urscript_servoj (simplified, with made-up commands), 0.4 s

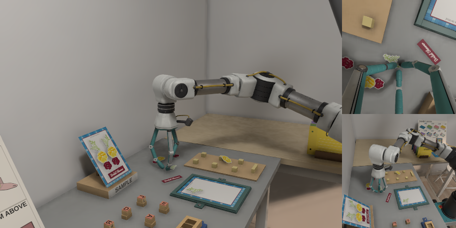R joints 131 17 -96 81 107 -91 -19, 749 -7 15, 1 2 -100, 13 99 2, 12, tips 0 -12 200, 11 7 199, -11 6 200. Torso joints 92. Base. Camera 164 818 464, 55 -80 -24, -83 -56 -1
servoj([2.2881, 0.2958, -1.6818, 1.4145, 1.8680, -1.5823, -0.3357])
rq_move(237)
set_thumb([0.000, -0.012, 0.200])
set_index([0.011, 0.007, 0.199])
set_middle([-0.011, 0.006, 0.200])
set_torso([0.092])
set_base([0.000, 0.000, 0.0000])

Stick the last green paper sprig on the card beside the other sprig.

servoj([2.2902, 0.3011, -1.6584, 1.4110, 1.8716, -1.6051, -0.4620])
rq_move(210)
set_thumb([0.000, -0.026, 0.199])
set_index([0.020, 0.012, 0.199])
set_middle([-0.020, 0.011, 0.200])
set_base([0.000, 0.000, -0.0001])
